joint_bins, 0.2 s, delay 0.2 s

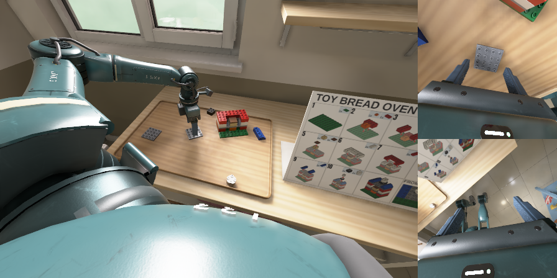R joints -21 137 35 106 -47 83 -143, 396 -264 329, 0 0 -100, 0 -100 0, 110. L joints 102 74 -120 102 -90 72 -3, 411 412 52, -1 0 -100, -50 -87 0, 76. Torso joints 370. Base. Head 40 48. Camera 90 51 497, 52 43 -74, 64 -77 0

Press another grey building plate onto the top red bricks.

128 128 128 128 128 128 128 255 123 126 127 125 127 123 128 177 128 128 128 128 128 128
